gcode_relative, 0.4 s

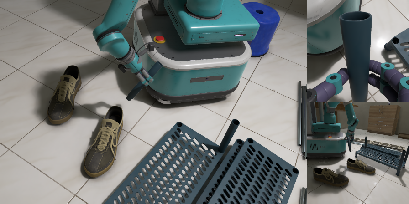R 262 -255 233, -8 57 -82, 98 18 3, 19, tips 0 -16 121, 10 17 123, -10 17 123. Camera 941 -470 881, -64 24 -73, 24 96 10

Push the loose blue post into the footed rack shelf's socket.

G91 G1 X66.9 Y70.5 Z3.9 A21.7 B1.3 C-19.0 S3.6
